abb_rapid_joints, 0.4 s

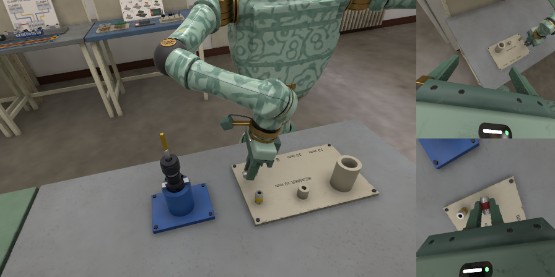R joints 85 35 -90 86 -143 113 109, 528 -234 905, -1 -21 -98, -100 7 0, 18. L joints 80 59 -30 129 127 -115 -110, 437 225 1224, 56 -38 -73, -55 -84 2, 110. Torso joints 329. Base. Camera 943 -342 1363, -78 2 -62, 9 99 -9
T_ROB_R: MoveAbsJ [85.3,35.0,-90.3,86.1,-143.3,112.8,109.5], vmax, fine, tool0;
T_ROB_R: g_MoveTo 18.4;
T_ROB_L: MoveAbsJ [80.1,59.3,-29.7,129.4,127.3,-115.3,-110.3], vmax, fine, tool0;
T_ROB_L: g_MoveTo 110.0;
Set_torso [329.4];
Set_base [0.0,0.0,0.0];

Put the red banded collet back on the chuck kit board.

T_ROB_R: MoveAbsJ [88.6,21.0,-99.6,82.9,-144.8,118.9,118.8], vmax, fine, tool0;
T_ROB_R: g_MoveTo 0.4;
T_ROB_L: MoveAbsJ [80.2,59.2,-29.8,129.5,127.3,-115.4,-110.1], vmax, fine, tool0;
Set_base [0.1,0.0,0.0];
